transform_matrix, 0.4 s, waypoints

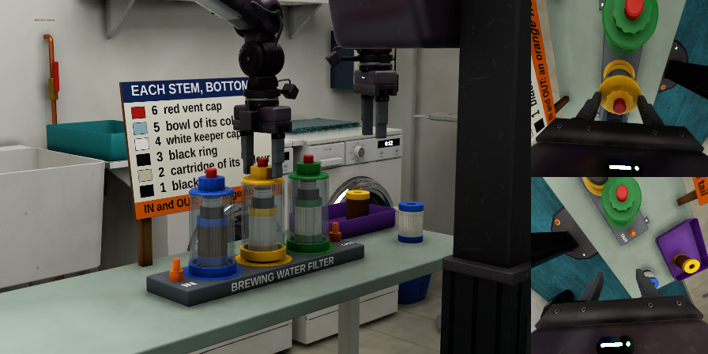R 337 -245 1046, 0 0 -100, 89 -46 0, 58. L 412 -9 985, -1 0 -100, -100 -4 1, 66. Base. Camera -693 1011 1218, 72 -67 -16, -68 -73 0
right matrix: 0.461 0.887 -0.003 0.337 0.887 -0.461 -0.001 -0.245 -0.003 -0.002 -1.000 1.046; gripper: 0.058
left matrix: 0.038 -0.999 -0.006 0.412 -0.999 -0.038 -0.001 -0.009 0.000 0.006 -1.000 0.985; gripper: 0.066
base: 0.000 0.000 0.000

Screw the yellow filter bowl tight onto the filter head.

right matrix: 0.460 0.888 -0.005 0.337 0.888 -0.460 0.000 -0.245 -0.002 -0.004 -1.000 1.046
left matrix: 0.036 -0.999 -0.007 0.412 -0.999 -0.036 0.000 -0.009 0.000 0.007 -1.000 0.985; gripper: 0.009
